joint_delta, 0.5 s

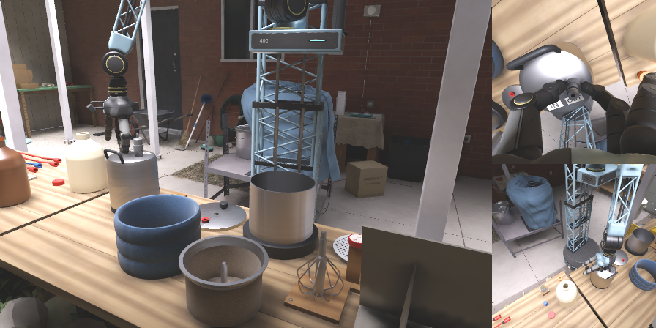R joints 41 64 -4 95 9 21 79, 542 -467 226, 0 0 -100, -65 -76 0, 26, tips 0 -27 176, 30 121 160, 0 22 177, -30 123 158. Torso joints 823. Camera 1492 297 507, -91 -29 -29, -31 95 1

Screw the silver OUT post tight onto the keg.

R432508409502720522823483t500513496i500485510m500484495r500485512
